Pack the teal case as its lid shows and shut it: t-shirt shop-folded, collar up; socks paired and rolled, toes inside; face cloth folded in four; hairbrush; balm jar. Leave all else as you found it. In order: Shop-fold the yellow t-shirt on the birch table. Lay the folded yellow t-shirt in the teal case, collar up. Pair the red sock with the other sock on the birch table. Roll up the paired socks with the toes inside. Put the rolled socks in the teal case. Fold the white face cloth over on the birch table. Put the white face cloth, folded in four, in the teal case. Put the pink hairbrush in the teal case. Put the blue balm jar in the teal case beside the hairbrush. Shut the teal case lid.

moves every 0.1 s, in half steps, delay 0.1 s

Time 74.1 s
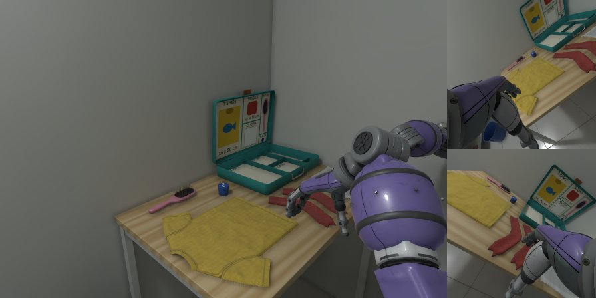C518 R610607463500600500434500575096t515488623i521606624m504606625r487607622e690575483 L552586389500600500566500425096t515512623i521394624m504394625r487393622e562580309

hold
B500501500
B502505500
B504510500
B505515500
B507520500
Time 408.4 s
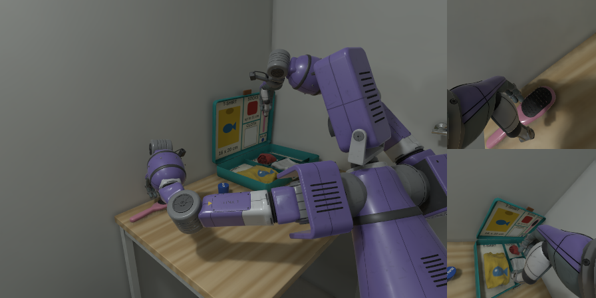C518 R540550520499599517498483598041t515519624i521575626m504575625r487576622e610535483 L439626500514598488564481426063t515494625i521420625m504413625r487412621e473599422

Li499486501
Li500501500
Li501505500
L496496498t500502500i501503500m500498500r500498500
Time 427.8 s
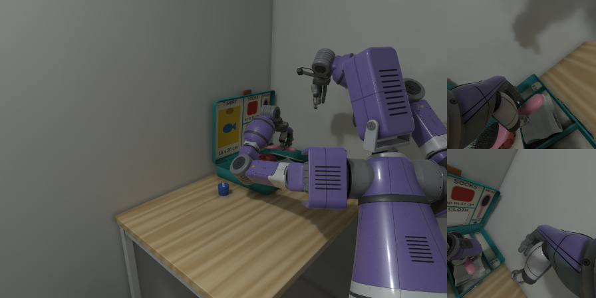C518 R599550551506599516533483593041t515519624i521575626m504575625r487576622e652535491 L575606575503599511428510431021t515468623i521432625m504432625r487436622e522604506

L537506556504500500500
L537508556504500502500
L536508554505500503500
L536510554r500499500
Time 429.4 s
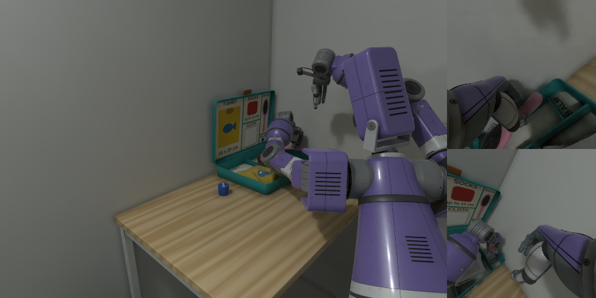C518 R599550551505599516533483593041t515519624i521575626m504575625r487576622e652535491 L597620610501598518428513432020t515468623i519432625m504435624r487440621e553601522

hold
hold
L499504502r500501500
L498508504
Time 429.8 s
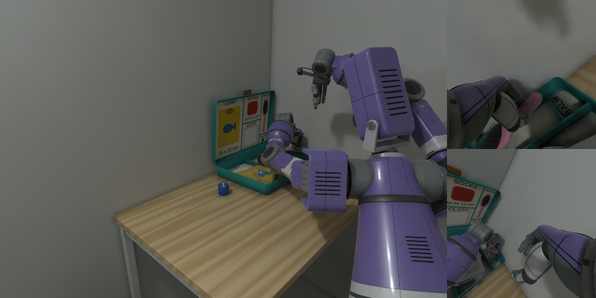C518 R599550551505599516533483593041t515519624i521575626m504575625r487576622e652535491 L597621610501598518428514432020t515468623i519432625m504435624r487439621e553601522

L498510504
L501508503502502501500t503469486m501507498r500499500
L501510503
L498512504500502500500
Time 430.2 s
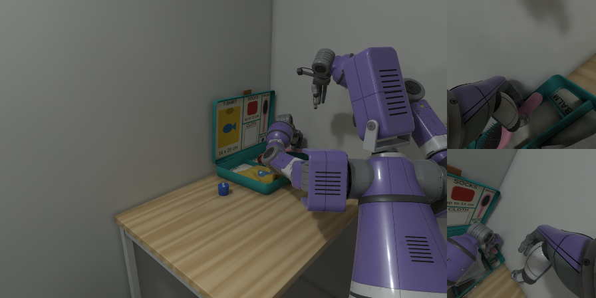C518 R599550551505599516533483593041t515519624i521575626m504575625r487576622e652535491 L597623611501598519427514433020t515468623i519432625m504435624r487440621e553602522

L498512504i501524491r500501500
L499512502500502500500
L500514500500502500500
L500514500499502497500r500499500
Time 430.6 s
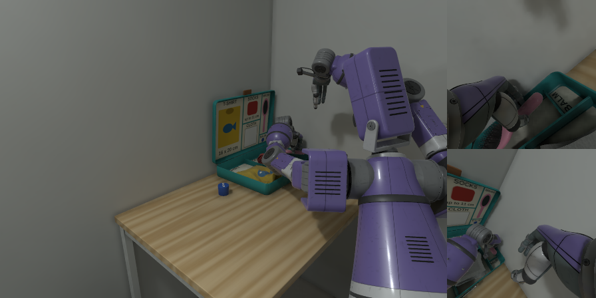C518 R599550551505599516533483593041t515519624i521575626m504575625r487576622e652535491 L597625611502598518426514434020t516468623i522432625m504435624r487440621e554603522

L500516500
L500516500498502499500
L500516500498500499500r500501500
L502514501496500498500
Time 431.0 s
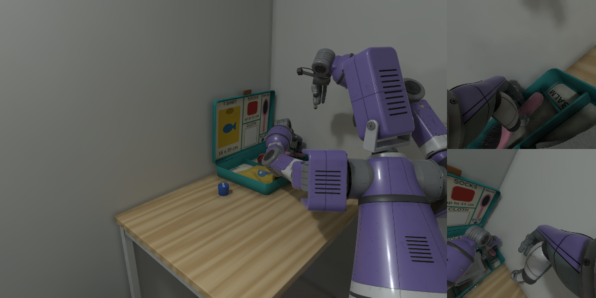C518 R599550551505599516533483593041t515519624i521575626m504575625r487576622e652535491 L596629611503598517426514434020t516468623i522432625m504435624r487439621e554604521

L500514500
L500514500499502497500m500506498r500499500
L501516503497502496500
L501516503495500497500
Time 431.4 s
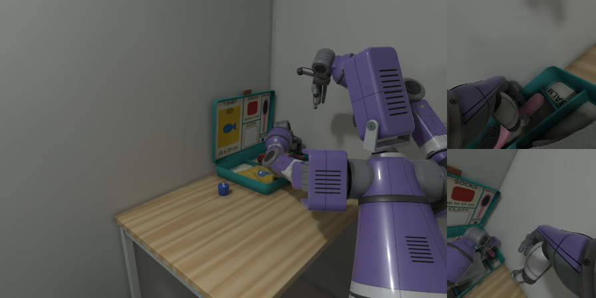C518 R599550551505599516533483593041t515519624i521575626m504575625r487576622e652535491 L596631611505599516426515434020t516469623i522432625m504435624r487439621e554605521

L504516502r500502499
L502516501496500500500
L500512500t503483492i499511497m500508498r501503499
Lt504486493
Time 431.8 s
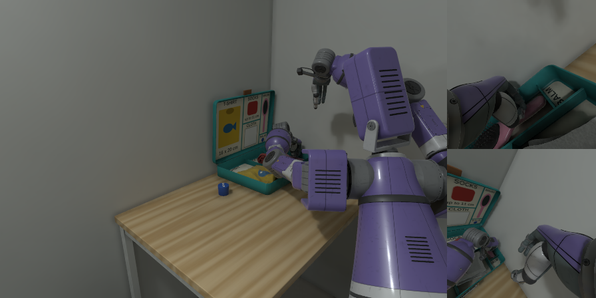C518 R599550551505599516533483593041t515519624i521575626m504575625r487576622e652535491 L597633611507599515427515434000t515451617i521445621m504441622r487440620e555605521

L500510500497500501500t504485493i499513496m500505499
Lt504484492i499514495m500505499r500501500
Lt500511507i500497503m500498504r499501502
Lt501510507i500497503m500499504
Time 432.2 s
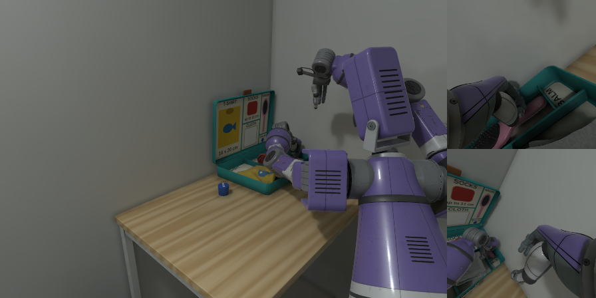C518 R599550551505599516533483593041t515519624i521575626m504575625r487576622e652535491 L597633611507599514427515434000t514450618i521445623m504445622r488442620e555605521

Lt501506505i500499502m500501502r500502501
Lt501501502i500502501m500505500r500505500
L499502502500500500500i500505500m500505500r500505500
Li500506500r500504500
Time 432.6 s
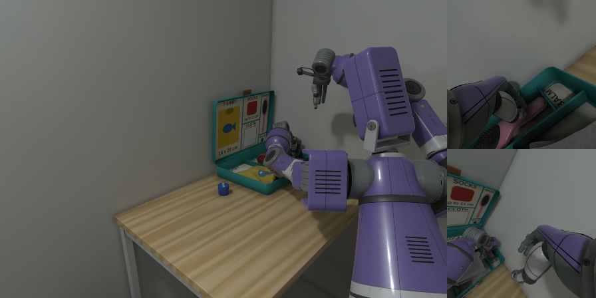C518 R599550551505599516533483593041t515519624i521575626m504575625r487576622e652535491 L597632611507599514427515434000t514455624i521444626m504446626r488446622e555605522

Lt503487495i499509496m500505497
L500504500t504474488i498515492m501508495
Lt505467482i498519490m501510494
Lt506467480i498521489m501511494
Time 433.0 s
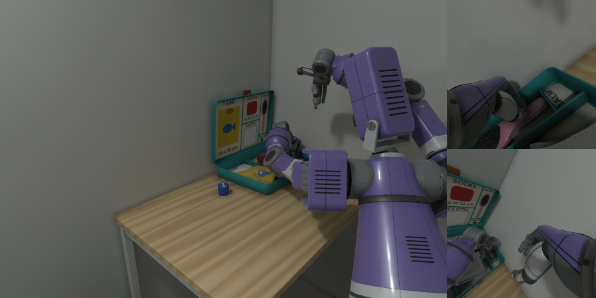C518 R599550551505599516533483593041t515519624i521575626m504575625r487576622e652535491 L597632611508599514427515434000t514454623i521447625m504449625r488449622e555605522

L498486499t506474485i499518491m501509495
L498464499t504490495i499510496m501504498r500499500
L496452498t502510502i500497500m501495500r500494500
L495454493497498501500t501510502i499499500m500498500r500498500
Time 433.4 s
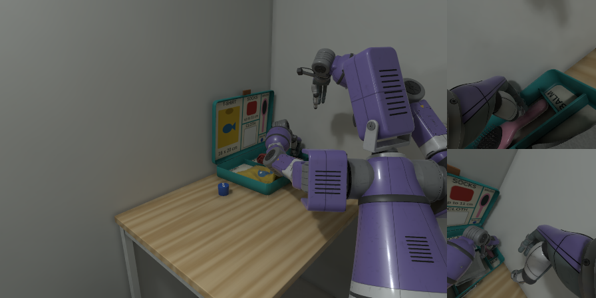C518 R599550551505599516533483593041t515519624i521575626m504575625r487576622e652535491 L597629611507599514427515434000t514451622i522447625m504449625r488449622e555603522

L489460486496498500500t501512502i500495500m500493501r500494500
L484464474496496500500t501505501i499499500m500498500r500499500
L477468462493496501500t500507500i500494500m500494500r500494500
L472472453493496501500t500502500i500499500m500499500r500499500
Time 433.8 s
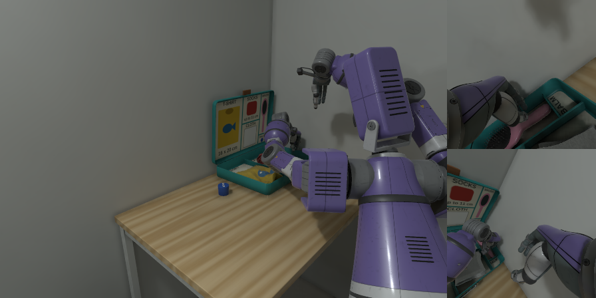C518 R599550551505599516533483593041t515519624i521575626m504575625r487576622e652535491 L594620608507599512428513432005t515463624i521443625m504443625r488443622e552600522

L468476448493496501500t500506500i500494500m500494500r500494500
L463484448493494501500t500502500i500499500m500498500r500498500
L460490451492494498500t500506500i500494500m500494500r500493500
L458492454494492499500t500502500i500499500m500499500r500499500
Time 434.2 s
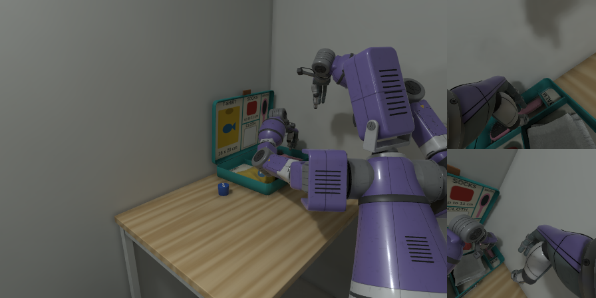C518 R599550551505599516533483593041t515519624i521575626m504575625r487576622e652535491 L586614596506600507431509428014t515468624i521439625m504438625r488438622e539604516

L456494453494492499500t500506500i500494500m500494500r500494500
L452496449494492499500t500501500i500499500m500499500r500499500e444508465
L450496448495490497500t500506500i500494500m500494500r500494500
L449496445494490499500t500501500i500499500m500499500r500499500
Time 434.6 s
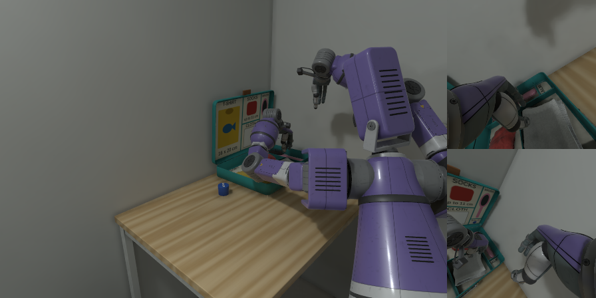C518 R599550551505599516533483593041t515519624i521575626m504575625r487576622e652536491 L578613586506600504435507424023t515472624i521434625m504434625r488433622e530606511

L446494444494490499500t500506500i500494500m500494500r500494500
L443496444494492499500t500501500i500499500m500499500r500499500
L441498444492490498500t500506500i500494500m500494500r500494500
L441498444493490496500t500502500i500499500m500499500r500499500
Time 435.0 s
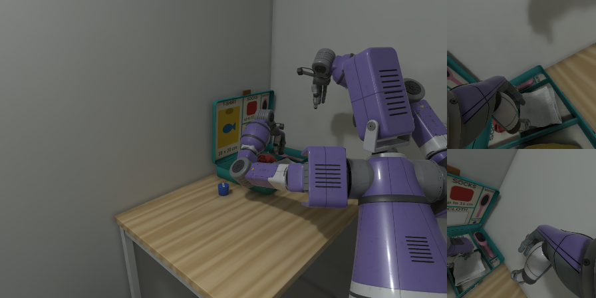C518 R599550551505599516533483593041t515519624i521575626m504575625r487576622e652536491 L566612574507600501441504419032t515476624i521430625m504429625r487429622e519607502

L439498443495490497500t500506500i500494500m500494500r500494500
L439498443494490499500t501501500i500499500m500499500r500499500
L438498444494488499500t501506500i500494500m500494500r500494500
L437498446494488499500t500501500i500499500m500499500r500499500
